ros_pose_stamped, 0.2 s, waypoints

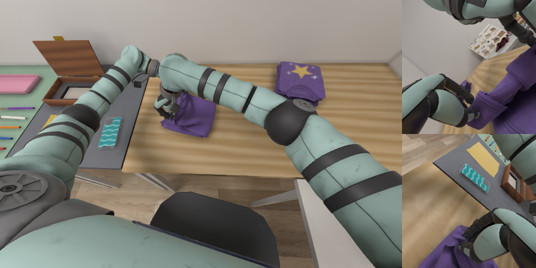R 422 223 90, 0 -25 -97, -2 97 -25, 1, tips 14 35 103, 18 48 105, 4 48 105. L 556 224 90, 1 -49 -87, -2 87 -49, 0, tips 14 -34 104, 18 -48 105, 0 -46 105. Base. Head 15 52. Camera 147 21 537, 45 15 -88, 25 -97 -4
right_pose: {position: {x: 0.4221, y: 0.2228, z: 0.0903}, orientation: {x: 0.010, y: -0.992, z: 0.125, w: 0.001}}
right_gripper: {position: 0.0006}
right_thumb: {thumb_x: 0.0141, thumb_y: 0.0346, thumb_z: 0.1029}
right_index: {index_x: 0.0176, index_y: 0.0481, index_z: 0.1050}
right_middle: {middle_x: 0.0044, middle_y: 0.0477, middle_z: 0.1047}
left_pose: {position: {x: 0.5564, y: 0.2236, z: 0.0904}, orientation: {x: -0.009, y: 0.968, z: -0.252, w: 0.002}}
left_gripper: {position: 0.0004}
left_thumb: {thumb_x: 0.0138, thumb_y: -0.0339, thumb_z: 0.1040}
left_index: {index_x: 0.0181, index_y: -0.0478, index_z: 0.1053}
left_middle: {middle_x: 0.0005, middle_y: -0.0459, middle_z: 0.1048}
base: {forward: 0.0000, left: 0.0000, turn_left: 0.000}
head: {pan: 0.258, tilt: 0.914}

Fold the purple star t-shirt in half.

right_pose: {position: {x: 0.4217, y: 0.2315, z: 0.0769}, orientation: {x: 0.009, y: -0.992, z: 0.129, w: -0.001}}
right_gripper: {position: 0.0000}
right_thumb: {thumb_x: 0.0179, thumb_y: 0.0657, thumb_z: 0.0840}
right_index: {index_x: 0.0159, index_y: 0.0250, index_z: 0.0928}
right_middle: {middle_x: 0.0043, middle_y: 0.0362, middle_z: 0.0987}
left_pose: {position: {x: 0.5569, y: 0.2327, z: 0.0762}, orientation: {x: -0.008, y: 0.965, z: -0.261, w: 0.003}}
left_gripper: {position: 0.0000}
left_thumb: {thumb_x: 0.0185, thumb_y: -0.0693, thumb_z: 0.0821}
left_index: {index_x: 0.0157, index_y: -0.0235, index_z: 0.0921}
left_middle: {middle_x: 0.0038, middle_y: -0.0343, middle_z: 0.0986}
